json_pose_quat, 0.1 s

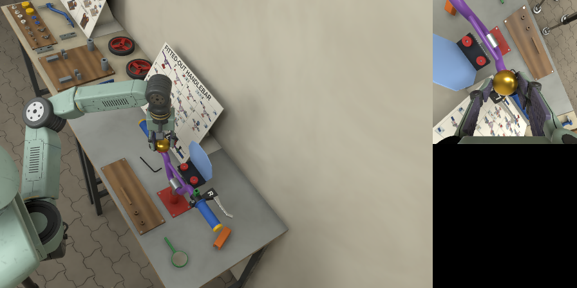R 669 126 248, 7 -1 -100, -85 52 -7, 48. Base. Camera 257 -554 1263, 44 45 -78, 82 -56 14
{"arm": {"position": [0.669, 0.126, 0.248], "rotation": [0.030, -0.489, 0.871, -0.021], "gripper": 0.048}, "base": [0.000, 0.000, 0.000]}

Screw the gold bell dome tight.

{"arm": {"position": [0.671, 0.127, 0.248], "rotation": [0.040, -0.255, 0.966, -0.011], "gripper": 0.039}}
